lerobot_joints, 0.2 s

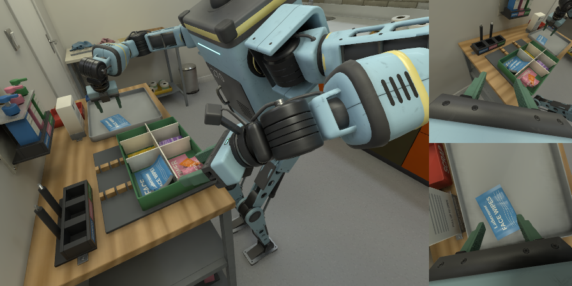R joints 102 48 -83 100 -113 107 141, 511 -336 921, 0 -39 -92, -100 2 -1, 69. L joints 81 118 -68 135 -37 32 -59, 358 364 1046, 55 -61 -57, -73 -68 2, 60. Torso joints 432. Base. Camera 440 701 1352, -29 -75 -59, -90 42 -9
{"right_j1.pos": 102.2, "right_j2.pos": 47.7, "right_j3.pos": -83.4, "right_j4.pos": 99.7, "right_j5.pos": -112.5, "right_j6.pos": 107.3, "right_j7.pos": 140.8, "right_grip.pos": 62, "left_j1.pos": 80.7, "left_j2.pos": 117.5, "left_j3.pos": -68.1, "left_j4.pos": 134.6, "left_j5.pos": -36.8, "left_j6.pos": 31.6, "left_j7.pos": -59.3, "left_grip.pos": 55, "t1.pos": 432.4, "forward.pos": 0.0, "left.pos": 0.0, "turn_left.pos": 0.0}

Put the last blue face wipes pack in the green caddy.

{"right_j1.pos": 101.3, "right_j2.pos": 48.5, "right_j3.pos": -82.7, "right_j4.pos": 95.2, "right_j5.pos": -112.0, "right_j6.pos": 108.0, "right_j7.pos": 144.8, "right_grip.pos": 62, "left_j1.pos": 80.7, "left_j2.pos": 117.5, "left_j3.pos": -68.1, "left_j4.pos": 134.6, "left_j5.pos": -36.8, "left_j6.pos": 31.6, "left_j7.pos": -59.3, "left_grip.pos": 55, "t1.pos": 432.4, "forward.pos": 0.0, "left.pos": -0.1, "turn_left.pos": 0.0}
